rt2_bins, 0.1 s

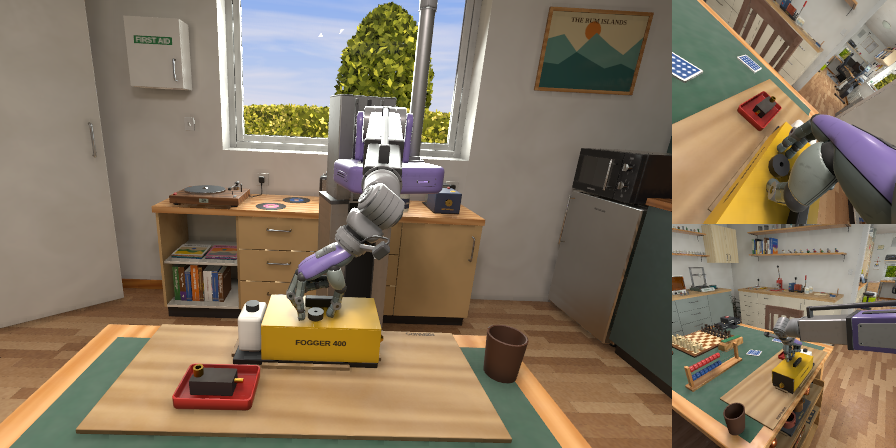R 601 -359 415, 0 0 -100, -18 -98 0, 39, tips 14 21 122, 24 74 123, 6 74 123, -8 30 72, -18 31 65. Base. Camera 1175 -510 758, -92 29 -28, 29 96 5

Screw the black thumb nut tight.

0 128 128 132 128 128 129 152 128 128 128 128 128 128 128 128 128 128 128 128 128 128 128 128 128 128
